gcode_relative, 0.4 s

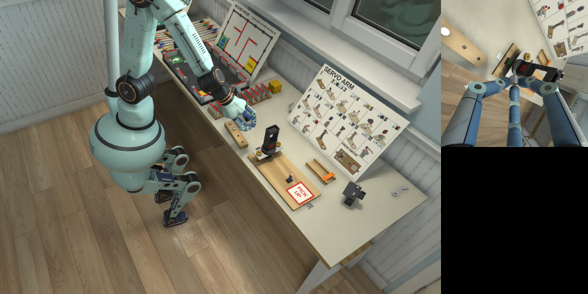R 315 -311 909, 50 -31 -81, 22 -86 46, 8, tips 0 -16 146, 13 8 147, -5 3 142. Base. Camera -144 -1023 1734, 28 60 -75, 91 -41 2

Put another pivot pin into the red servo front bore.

G91 G1 X-2.7 Y-38.6 Z5.9 A20.0 B-16.1 C-13.3 S0.0
